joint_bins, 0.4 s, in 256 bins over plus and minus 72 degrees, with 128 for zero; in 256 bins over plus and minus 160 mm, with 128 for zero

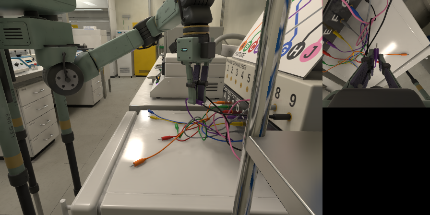R joints -45 112 72 105 -115 -97 -24, 665 -107 164, 4 -4 -100, -66 -75 0, 10. Torso joints 618. Base. Camera 638 -609 309, -12 94 -33, 99 13 0

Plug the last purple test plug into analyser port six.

134 130 132 112 133 124 82 0 128 128 128 128
